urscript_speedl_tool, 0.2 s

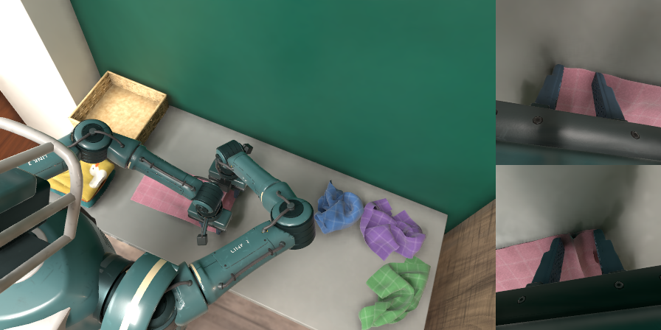R -6 1117 524, -1 100 -3, 93 0 -37, 39. L -54 1117 408, 1 100 0, -92 1 39, 38. Base. Camera 1911, 4 88 48, 100 -5 0

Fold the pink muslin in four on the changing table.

speedl(in_tool([0.001, -0.012, 0.000, 0.02, -0.03, -0.01]), a=5) # right
rq_move(187) # right
speedl(in_tool([0.001, 0.009, 0.001, 0.01, -0.01, 0.00]), a=5) # left
rq_move(191) # left
set_base([0.000, 0.000, 0.00])
